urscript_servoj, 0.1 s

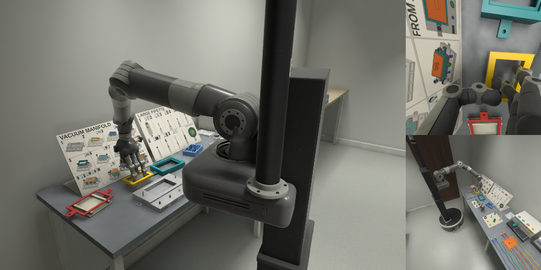R joints -2 74 -40 69 -111 -61 -19, 709 -228 855, 5 -1 -100, -98 20 -5, 0, tips 0 31 127, 30 92 177, 0 52 179, -30 92 178. Torso joints 882. Base. Camera -165 668 1467, 42 -84 -34, -89 -45 -1
servoj([-0.0430, 1.2979, -0.7016, 1.2012, -1.9459, -1.0568, -0.3293])
rq_move(255)
set_thumb([0.000, 0.031, 0.127])
set_index([0.030, 0.092, 0.177])
set_middle([0.000, 0.052, 0.179])
set_ring([-0.030, 0.092, 0.178])
set_torso([0.882])
set_base([0.000, 0.000, 0.0000])

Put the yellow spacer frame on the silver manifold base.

servoj([-0.0463, 1.2857, -0.7042, 1.2154, -1.9471, -1.0598, -0.3330])
set_index([0.030, 0.097, 0.175])
set_middle([0.000, 0.043, 0.178])
set_ring([-0.030, 0.098, 0.175])
set_base([0.000, 0.000, 0.0001])
